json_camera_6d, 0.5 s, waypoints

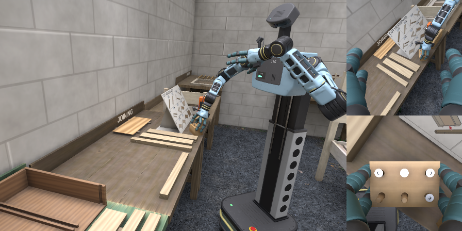R 159 80 1568, -42 89 14, -34 -30 89, 82, tips 19 -48 132, 19 50 132, -19 50 132, -19 -49 132. L 315 -243 1076, -48 11 87, 87 24 44, 112, tips 19 66 131, 19 -66 131, -19 -66 131, -19 66 131. Base. Camera 1376, 4 -95 -31
{"right": {"position": [0.159, 0.080, 1.568], "rotation": [-0.841, -0.332, -0.428, -0.336, -0.299, 0.893], "gripper": 0.082, "thumb": [0.019, -0.048, 0.132], "index": [0.019, 0.050, 0.132], "middle": [-0.019, 0.050, 0.132], "ring": [-0.019, -0.049, 0.132]}, "left": {"position": [0.315, -0.243, 1.076], "rotation": [0.155, -0.965, 0.211, 0.866, 0.235, 0.441], "gripper": 0.112, "thumb": [0.019, 0.066, 0.131], "index": [0.019, -0.066, 0.131], "middle": [-0.019, -0.066, 0.131], "ring": [-0.019, 0.066, 0.131]}, "base": [0.000, 0.000, 0.000]}

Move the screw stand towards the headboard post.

{"right": {"position": [0.158, 0.081, 1.568], "rotation": [-0.840, -0.334, -0.427, -0.336, -0.296, 0.894], "gripper": 0.086, "thumb": [0.019, -0.052, 0.132], "index": [0.019, 0.053, 0.132], "middle": [-0.019, 0.053, 0.132], "ring": [-0.019, -0.052, 0.132]}, "left": {"position": [0.316, -0.244, 1.076], "rotation": [0.155, -0.965, 0.212, 0.866, 0.236, 0.441], "gripper": 0.112, "thumb": [0.019, 0.066, 0.131], "index": [0.019, -0.066, 0.131], "middle": [-0.019, -0.066, 0.131], "ring": [-0.019, 0.066, 0.131]}, "base": [0.000, 0.000, 0.000]}
